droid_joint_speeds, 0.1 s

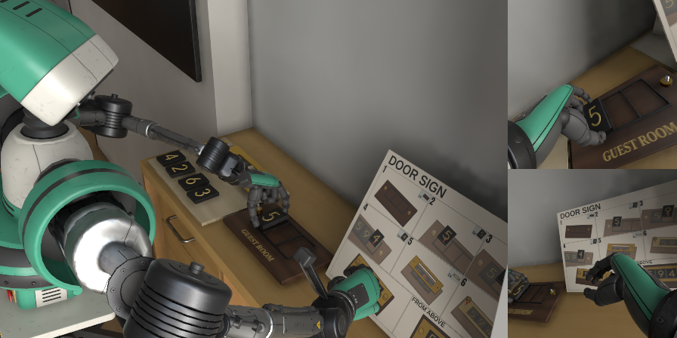R joints 13 108 -43 120 63 20 79, 454 -300 930, 26 76 -59, 97 -20 16, 13, tips 15 33 125, 24 61 125, 6 61 125, -10 40 66, -21 39 60. L joints 67 39 -79 114 27 -75 80, 504 39 853, 7 -12 -99, -100 -1 -7, 43, tips 15 -8 125, 15 -87 125, 7 -45 63, -10 -42 56, -22 -42 51. Torso joints 242. Base. Camera -96 -971 1701, 41 75 -52, 86 -51 -4

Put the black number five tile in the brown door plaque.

[-0.01, 0.00, 0.00, 0.00, -0.01, 0.00, 0.01, 0.86, 0.000, 0.000, 0.000, 0.000, 0.000, 0.000, 0.000, 0.000, 0.000, 0.000, 0.000, 0.000, 0.000, 0.000, 0.000, -0.01, -0.01, -0.01, 0.01, -0.02, -0.01, 0.02, 0.71, 0.000, 0.000, 0.000, 0.000, 0.000, 0.000, 0.000, 0.000, 0.000, 0.000, 0.000, 0.000, 0.000, 0.000, 0.000, 0.000, 0.000, 0.000, 0.00]
